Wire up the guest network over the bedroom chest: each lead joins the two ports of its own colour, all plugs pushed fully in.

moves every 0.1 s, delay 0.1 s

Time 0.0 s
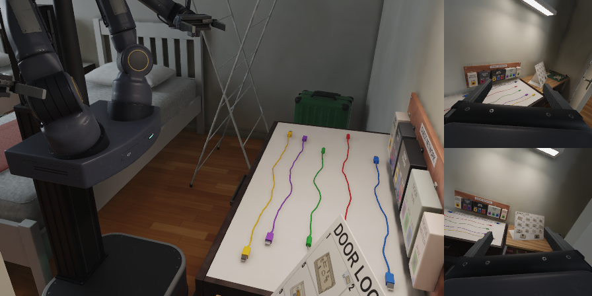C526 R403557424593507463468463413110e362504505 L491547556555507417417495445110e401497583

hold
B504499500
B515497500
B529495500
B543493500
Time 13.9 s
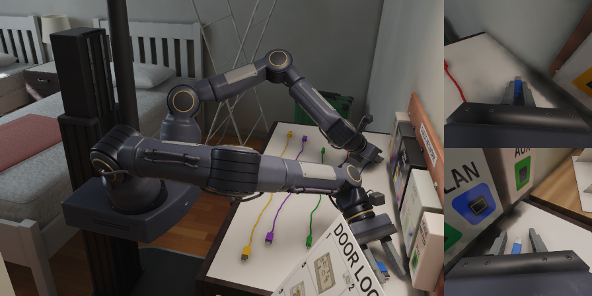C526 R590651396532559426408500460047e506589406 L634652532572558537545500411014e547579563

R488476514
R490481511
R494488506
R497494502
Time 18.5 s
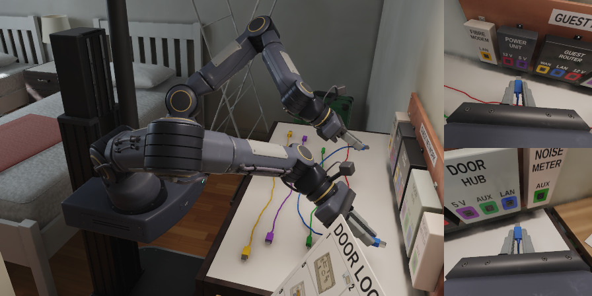C526 R581634407571559462453500412014e480569389 L598617485580559490487500401014e533553561

R500487500500489500500 L495506452500510500500
R502488500500491500500 L500511459499508500500
R504490500500494500500 L506515471499505500500
R504493500 L509517481
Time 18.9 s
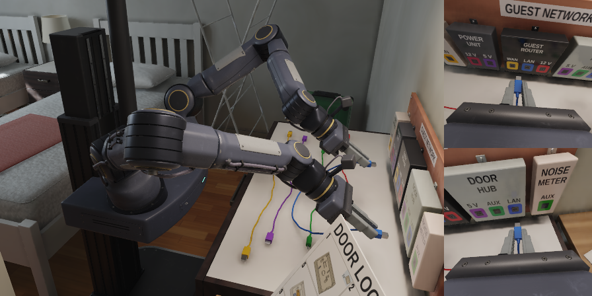C526 R581628407576559474468500405014e473565388 L596620464577559478473500404014e538558550

R503496499 L509514490500501499500
R503497499 L507511495
L504505499
L501501500
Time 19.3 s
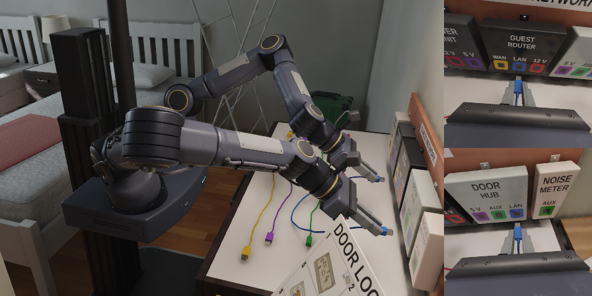C526 R583627407577559476470500405014e473564388 L600626458577559476470500404014e542564544

hold
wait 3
R499500502 L499500501
hold
hold
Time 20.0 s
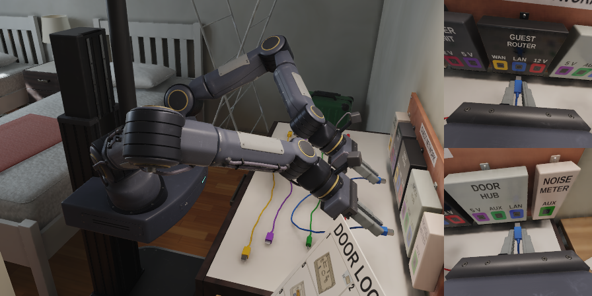C526 R583627407577559476470500405014e473564388 L601627458577559476470500404014e542564544

hold
R505499499 L504499500
R510499497500499500500 L509499498
R513499497 L513499497
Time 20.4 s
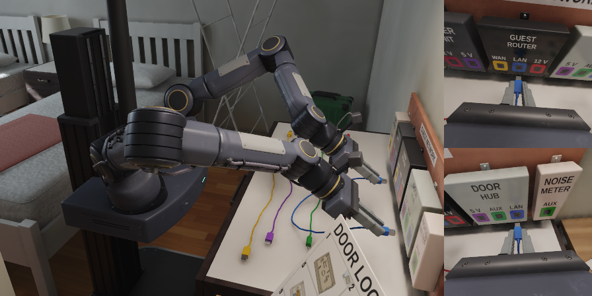C526 R584627407577559476470500405014e473564388 L601627458577559476470500404014e542565544

R513499496 L514498496
R512499497 L513498497
R511498497 L511499497
R510498498 L510499498
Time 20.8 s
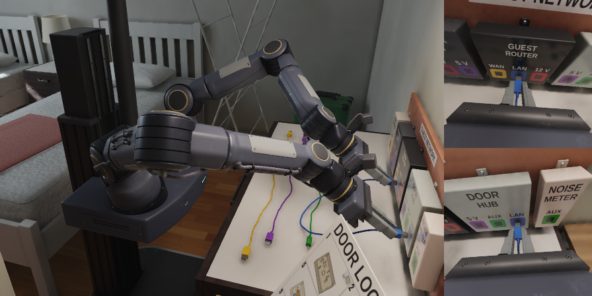C526 R591627405577559477471500404014e477566389 L608627456577559476470500404014e543567542

R510498498500499499500 L510498498
R509497498 L509498498
R508497499 L509498498
R507497499
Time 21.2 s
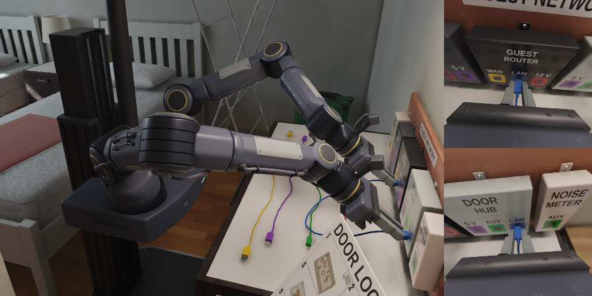C526 R593627404577560477471500404014e479568390 L610627455577560477470500404014e543568540

hold
L505498500499501499500
hold
hold
R502497501e500504498 L502498501
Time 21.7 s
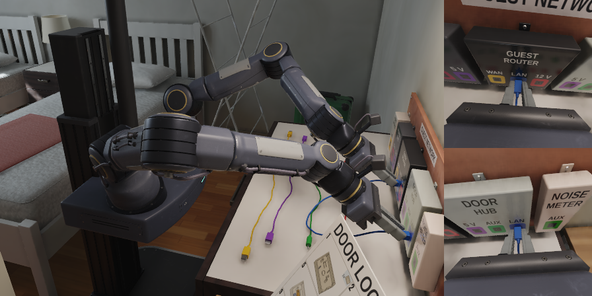C526 R594627403576560477471500404014e480568390 L611627455576560476470500405014e544569540

R499497501e498504497 L499499501
R499498502 L498499502
hold
hold
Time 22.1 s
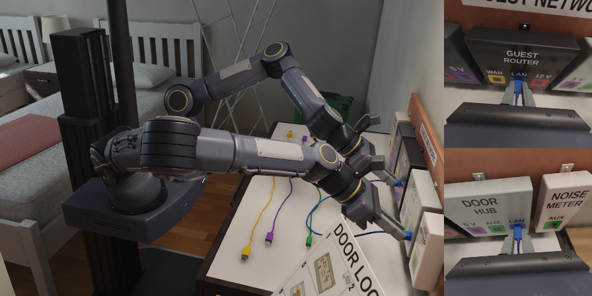C526 R594627403577559477471500404014e479569389 L611627455577559476470500405014e544568541

hold
hold
R500497502500500499520 L499498501500500500520
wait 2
R499497502
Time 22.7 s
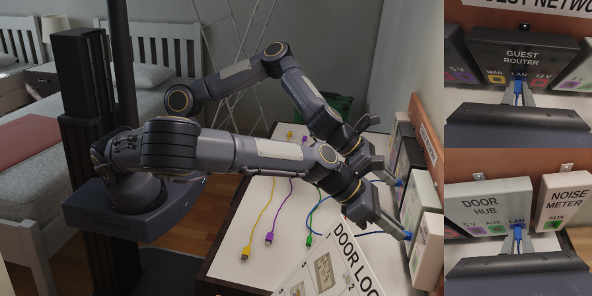C526 R594627404577559477471500404017e479569389 L611627455577559475470500405014e544568541

hold
L499500501
hold
R499500500
L499499501
L499498501
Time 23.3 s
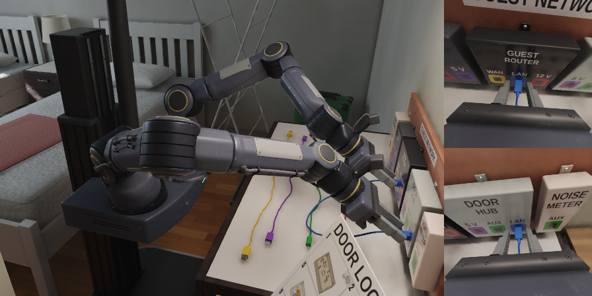C526 R594626404578559477471500404034e479569389 L611627455577559475470500405034e543568541

R498496501 L496491504500499500500
R495491502500501500500 L491482509500498500500
R492486503500506501500 L487476518500494500500
R490483504501512501500 L487475530500489500500
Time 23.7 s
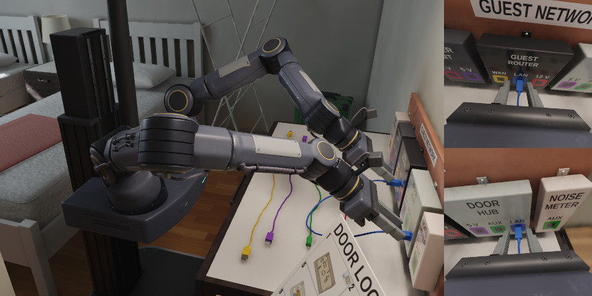C526 R592624404577559476470500405034e478567389 L608622458577559477472500404034e542565543

R488482507502516501500 L490479542499484501500e491483517
R486482507502518501500 L494487551499481502500
R484484510503519502500 L498495557499480502500
R483488512503520502500 L501500558500480501500
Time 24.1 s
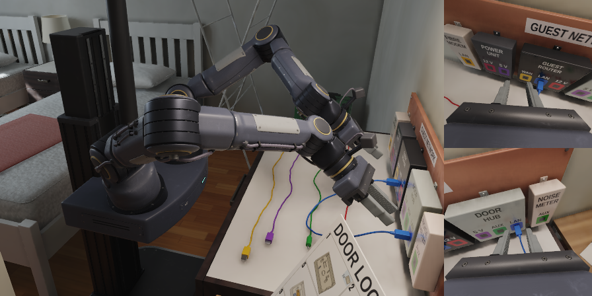C526 R587617406568561460448502415034e480562394 L605615476580560495495498400034e538558550

R484493514502519501500 L504504558500480501500
R485500516502519501500 L506507557500480502500
R487507518502520502500 L507510558500480502500
R489512518502520502500 L508511557499480501500e500504515
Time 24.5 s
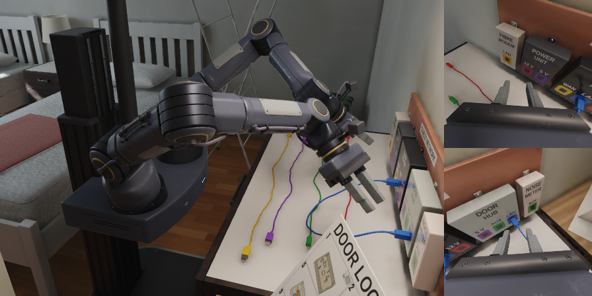C526 R581616413554564445426504433034e485558401 L607617500576562518524498403034e535554558

R492515516502519502500 L509511556499480501500e502506515
R493517515503519502500 L509511555500480501500
R495518515503519501500 L510513555500481501500
R495520514502520501500 L510515555500480501500
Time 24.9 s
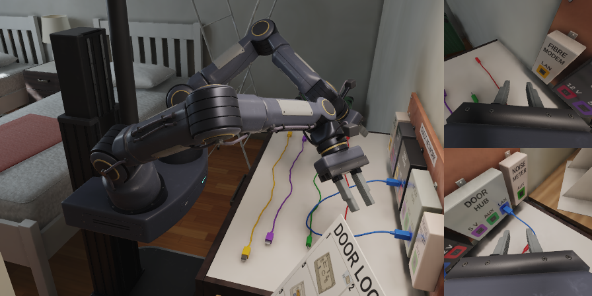C526 R578622419534568435410504457034e496562410 L611622524567563539551498414034e535555564

R496519512502519501500 L510514554499480501500
R496520511503519502500 L510514553499481501500
R496521509503519502500e521526518 L510515554500481502500
R496523507502519501500 L511517553500480502500
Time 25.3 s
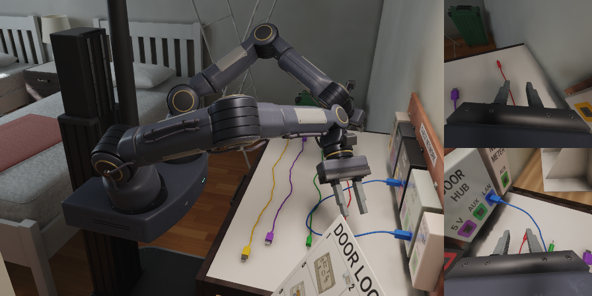C526 R576631425513571430401503485034e506570419 L616629548552565555574498432034e536559568

R496523503502519501500 L510518550499480501500
R496521498503519501500e513517516 L509519547499481501500
R495519495503519501500e511514516 L508521541500482501500
R496515494502517501500 L506522532500483501500
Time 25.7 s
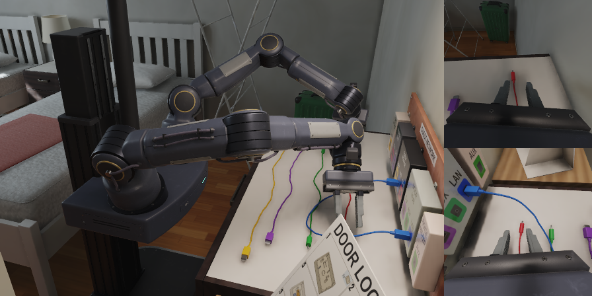C526 R575641425492573432401501513034e513580426 L620637569533567567590499457034e540567571

R497512495501512501500 L504520521500487500500
R497507496501506500500 L502513510500494500500
R497503497 L500507505500498500500
hold
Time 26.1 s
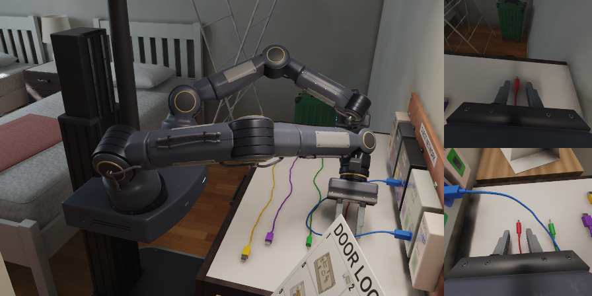C526 R574646423481574436404500528034e516584429 L622645577521567571596500471034e545576570

R499499500500500500500
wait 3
R499499499
R499499498 L499498498
hold
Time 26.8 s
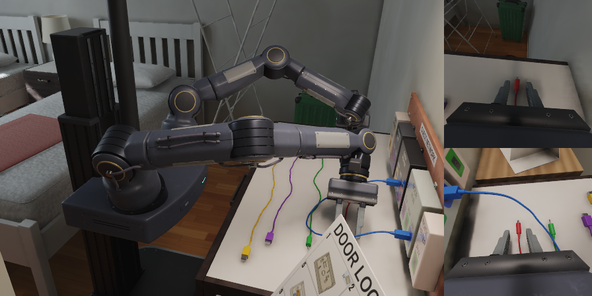C526 R574646423481574436404500528034e516585429 L622646577521567571596500471034e545577570

hold
hold
R497503496 L498503501
R496507493 L498507502
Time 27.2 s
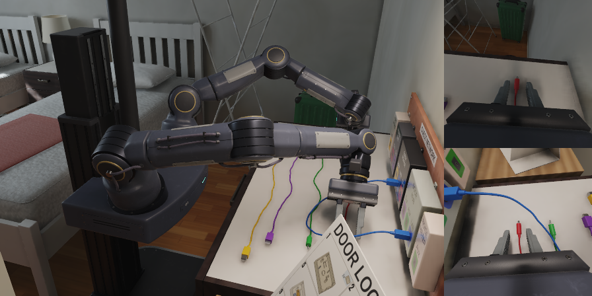C526 R574646423481574436404500528034e516584429 L622645577521567571596500471034e545577569

R495512490 L499511505
R496514491 L500512506
R497512493 L500510505
R497507495 L500507503
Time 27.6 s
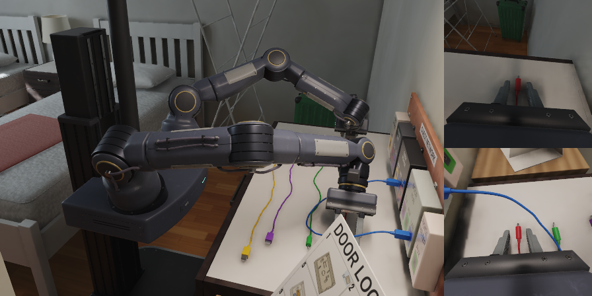C526 R573651419481574436404500528034e515586426 L622651579521567571596500471034e545579570

R498503497
hold
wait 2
R499500499500500500466 L499499500500500500466
hold
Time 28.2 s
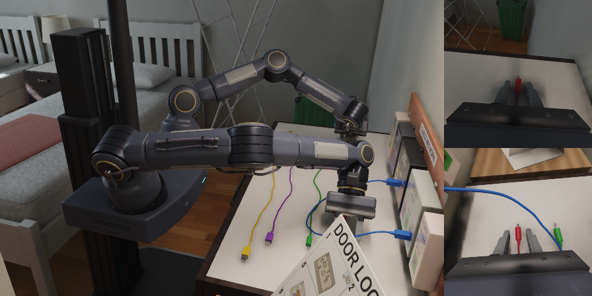C526 R573652419481574436404500528034e515587425 L623652580521567571596500471034e546580570

hold
hold
hold
hold
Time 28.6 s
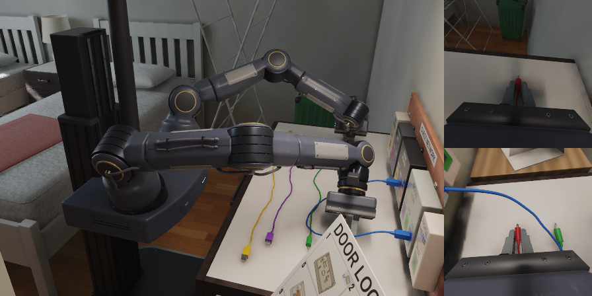C526 R573652419481574436404500528011e515587425 L623652580521567571596500471012e546580570

hold
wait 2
R499498501500499500500 L499495499500502500500
R500496503500496500500 L499490498500505500500
R501492506500490500500 L499483496500510499500e492486511
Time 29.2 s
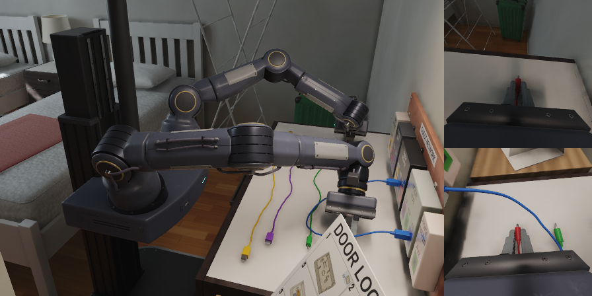C526 R573652419481574435404500528011e515587425 L623651580522567571595500470011e545580571

R502489507500485500500 L498479494500515500500
R503487509501482500500 L497474491500519500500
R504486510501481500500 L497471487500519500500
R504484511500481500500 L496471483500519500500
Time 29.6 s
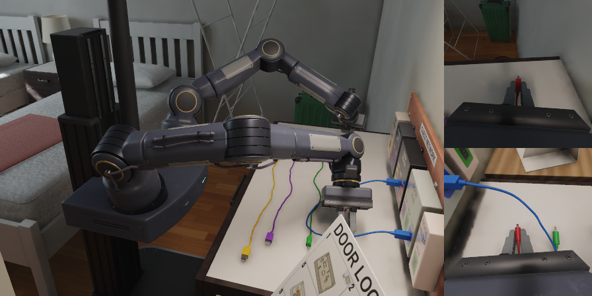C526 R574648422494574433400500508011e513581423 L622643577536567564587500451011e540571577

R504482511500481500500 L495471479500519500500
R503482510500481500500 L494473477500519500500
R503481510500481499500 L493475474500519500500
R504481509500481499500 L492479472500519500500
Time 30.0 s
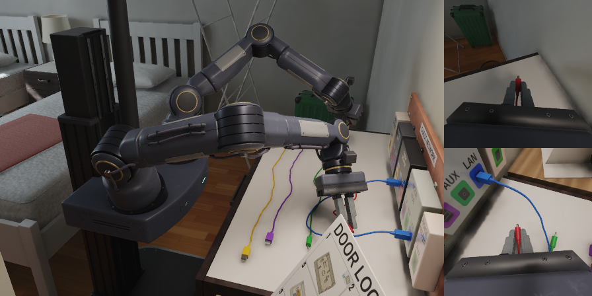C526 R576641427513574434402499480011e509573420 L621631569553567552570500429011e532559580

R504481509501481500500 L492481470500519500500
R504481509501481500500 L492483468500520500500
R504481509500481500500 L491486467500520500500
R504481508500481500500 L491489467499519500500
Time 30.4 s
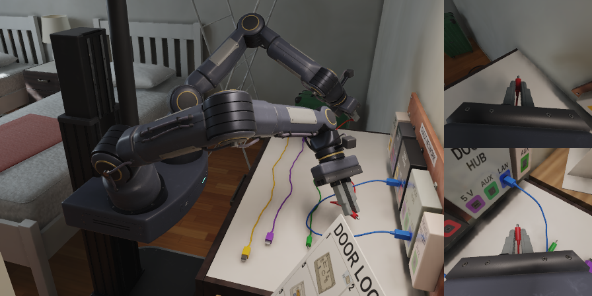C526 R578633431531574441412500453011e503566416 L618623556565567535547500412010e525552582

R504480509500481500500 L491490466499519500500e492495505
R504481510500481500500e487493488 L491491466500519500500e494497505
R505482511500481500500 L491492465500520500500
R506483511500481500500 L491493465500520500500
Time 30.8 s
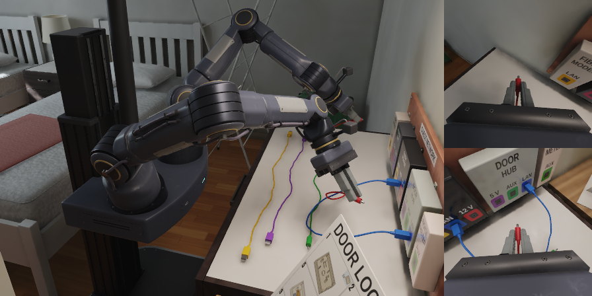C526 R580625435547574452429500430011e497561412 L614619542572567515520500402010e520549584

R507485513500481499500 L491495465500519500500
R508487515501481499500 L492496465500519500500
R510490516501481500500 L491497463499519500500
R514496516500483500500 L491499460499517500500
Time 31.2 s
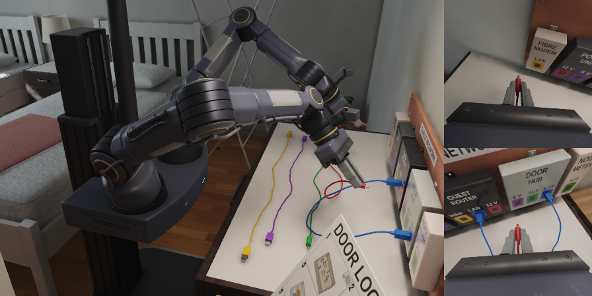C526 R583619441558574467451500413011e493559408 L611617527574567494491501400011e519548584

R516502515500486500500 L492501458500514500500
R517510511500491500500 L495505456500509500500e521513487
R517515506 L498510458
R514516501 L503515468
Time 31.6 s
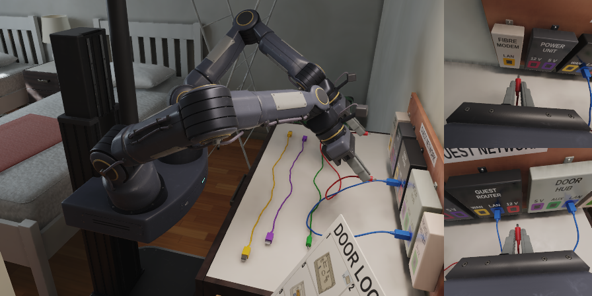C526 R590620447563575480470500405011e495563408 L608618509571568479471500404011e524551581

R511513499 L507517477500500499500
R507510499 L507515487
R504507499 L506511494
R502503499 L504506498
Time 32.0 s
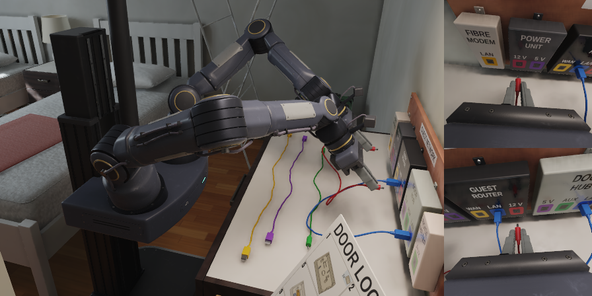C526 R596626447564575480470500405011e499567409 L611625498571567478471500404011e532557574

hold
R499500500
L499499500
hold
hold
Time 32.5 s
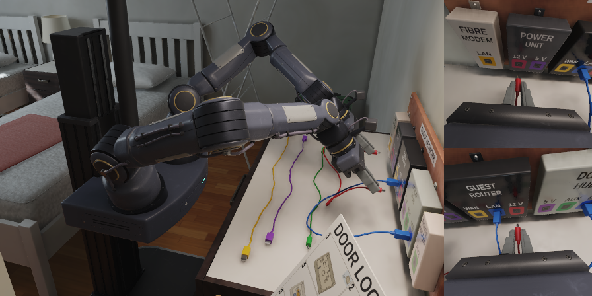C526 R596627447564575480470500405011e500568410 L612627498571567478471500404011e534558574

hold
hold
L499500501
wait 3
R504499498 L504499498
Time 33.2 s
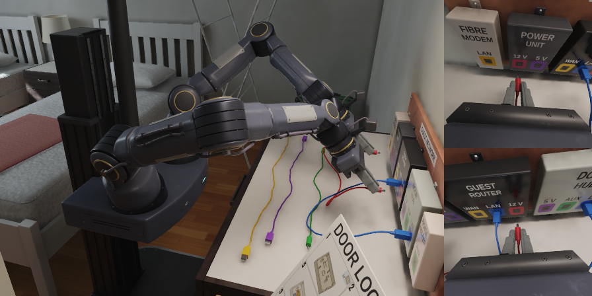C526 R596627447564575480470500405011e500568410 L612627498571567478471500404011e534558574

R510499496 L509499497
R514499496500499500500 L513499496
R515499496 L514498496
R512499496 L512499496
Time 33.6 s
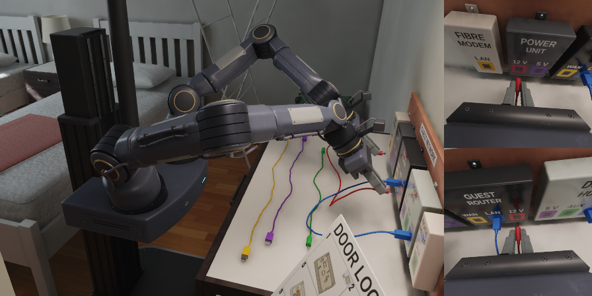C526 R601627445564575480471500404011e501569411 L617627497571567478471500404011e535560572

R510499496 L511499496
R510498496 L510498496
R510498496 L509498497
R509498497 L508498497
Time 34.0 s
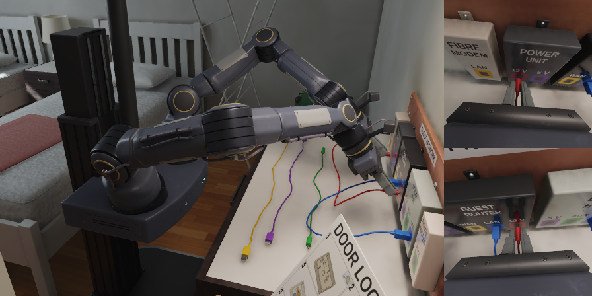C526 R606627444563575480471500404011e504572412 L621627495571568478471500404011e538562570

R508498497 L508498497
hold
R503498499 L504498499
R501498500 L500498500
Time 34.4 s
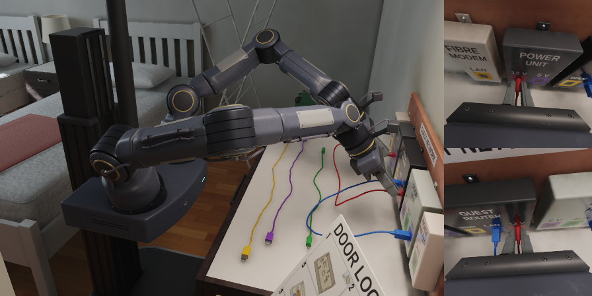C526 R607627443563576480471499404011e505573413 L622627495570568479471500404011e539564569

R498499500 L498499501
Re498502496 L497499501
R498499500
hold
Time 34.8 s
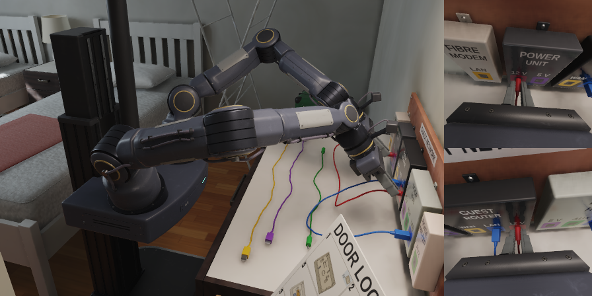C526 R607627443564575481471500404011e504573412 L622627495571567478470500404011e538563569

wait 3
R498498501
hold
R497498501
hold
hold
R499499500
hold
hold
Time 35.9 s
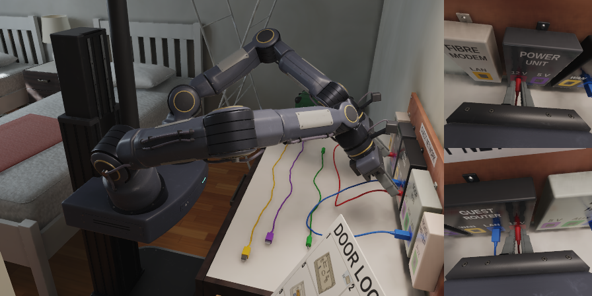C526 R607627443564574480471500404011e504573412 L622627495571567478470500405011e538563570

hold
R498499500500500500523 L497499501500500500523
hold
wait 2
L499498500
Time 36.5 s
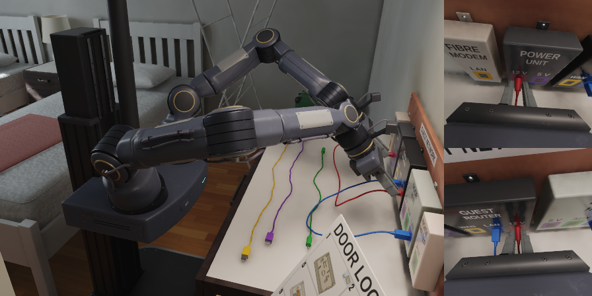C526 R607627443564574480471500404016e504573412 L622627495571567478470500405025e538563570

hold
hold
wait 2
R498498501 L498499500
R495495502 L496496501500499500500
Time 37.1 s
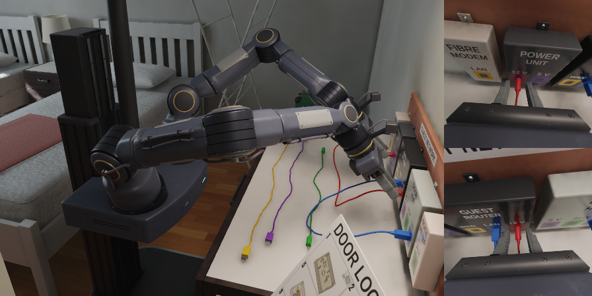C526 R607627443564575480471500404034e504573412 L622627495571567478470500405034e538563570

R491489502500502499500 L492490504500498500500
R486485501500506499500 L488484506500494500500
R481483500500512500500 L484482510500488500500
R476484498499516500500 L481484513500484500500
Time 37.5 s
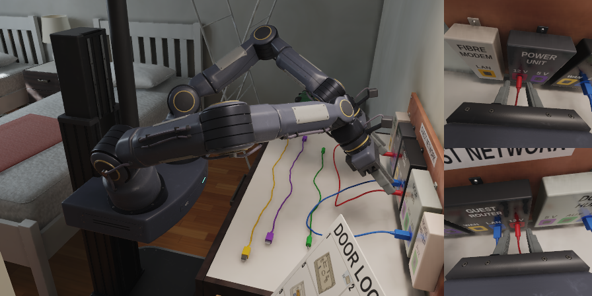C526 R603624444564574478467500405034e502569412 L619624497572567481474500403034e536560570

R473486497499518500500 L480486517500482500500
R472491494499519500500 L480490520500481500500
R471495492499519500500 L480495521500481500500
R470498491499519500500 L480499523501481500500
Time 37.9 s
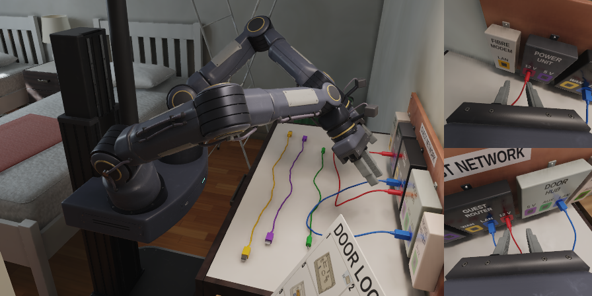C526 R594618443557574464448499415034e500563415 L612618502574567496496500400034e531552568

R471501490500518500500 L481502523501482500500
R471504489500519500500 L482505524500481500500
R471507488499519500500 L483508525500481500500
R473509489499519500500 L484509524500481500500
